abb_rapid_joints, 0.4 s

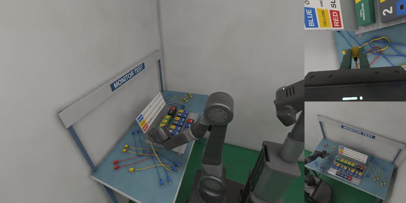R joints -1 9 124 -69 22 -18, 480 -97 173, 58 -35 -73, -77 5 -64, 17. Torso joints 383. Base. Camera 67 501 920, 44 -73 -52, -89 -45 -13
MoveAbsJ [-0.7,9.3,124.0,-69.3,22.5,-18.3], vmax, fine, tool0;
g_MoveTo 16.8;
Set_torso [383.3];
Set_base [0.0,0.0,0.0];

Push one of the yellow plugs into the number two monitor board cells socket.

MoveAbsJ [8.9,9.2,118.5,-32.0,21.6,-36.0], vmax, fine, tool0;
g_MoveTo 0.0;
Set_base [0.1,-0.1,0.0];
